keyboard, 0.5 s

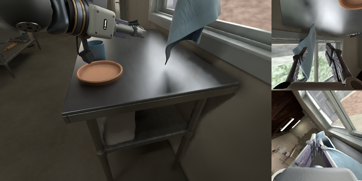R 182 -154 461, -9 -1 100, 75 66 7, 3. L -14 86 383, 63 31 71, -75 0 66, 56. Head 31 37. Camera 266, 0 61 80, 100 0 0

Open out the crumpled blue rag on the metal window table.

R> d1 r3 s3 i2 e2 l19 x3
